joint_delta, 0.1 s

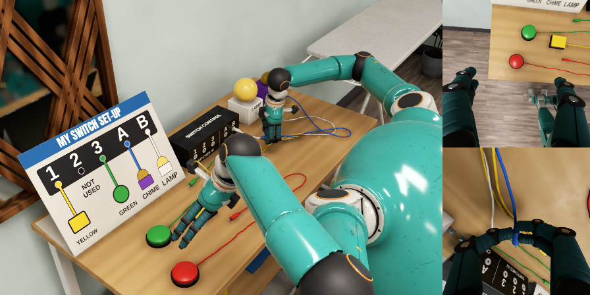R joints 92 68 -59 112 80 -92 -77, 508 -203 841, 13 -3 -99, -78 62 -12, 3, tips 0 -12 129, 12 8 130, -12 9 131. L joints 95 142 -44 144 -61 69 -52, 327 351 1024, 39 1 -92, 1 -100 -1, 126, tips 0 75 145, 12 -74 147, -12 -74 147. Torso joints 380. Base. Camera -132 873 1725, 49 -63 -60, -79 -61 -1

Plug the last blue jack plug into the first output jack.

R527456475459477474652497t500515490i500488493m500486492 L500500498500500499499500 B500500500
